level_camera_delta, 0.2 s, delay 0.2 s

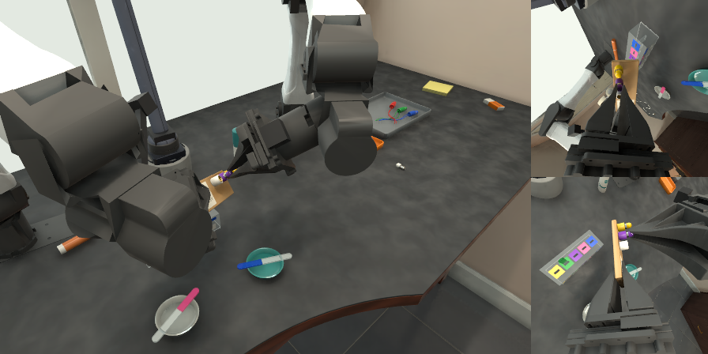R -90 304 357, 37 71 59, 87 -49 4, 8. L -47 311 417, -87 50 -4, 39 62 -68, 9. Camera 447, 0 61 79, 100 0 0

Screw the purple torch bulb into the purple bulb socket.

R500500500500500500492 L501502499415549496495
